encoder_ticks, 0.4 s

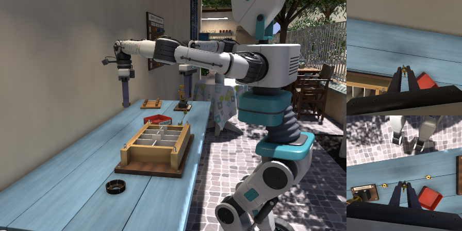R joints 103 5 -91 82 -78 92 -110, 437 40 134, 0 0 -100, -13 99 0, 18. L joints 108 44 -107 63 103 -92 60, 565 373 134, 0 1 -100, 67 -74 -1, 18. Torso joints 285. Base. Camera -305 1208 403, 56 -78 -26, -81 -58 -1
3216,2105,1012,2982,1166,3091,794,18,3273,2550,835,2768,3216,998,2728,18,285,0,0,2048

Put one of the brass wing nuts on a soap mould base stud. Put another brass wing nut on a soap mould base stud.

3216,2100,1012,2977,1167,3093,793,0,3274,2559,836,2776,3216,999,2734,0,285,-36,-2,2114
